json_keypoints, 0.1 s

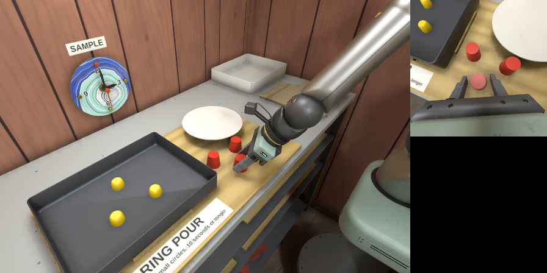R 403 304 39, 52 24 -82, 42 -91 0, 52. Camera 137 710 490, 56 -57 -61, -72 -69 -2
{"arm": {"points": [340.7, 275.2, 137.5, 387.5, 336.2, 38.7, 417.7, 271.2, 38.8]}}

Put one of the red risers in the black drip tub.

{"arm": {"points": [340.6, 275.2, 131.5, 387.5, 336.2, 32.7, 417.6, 271.2, 32.8]}}
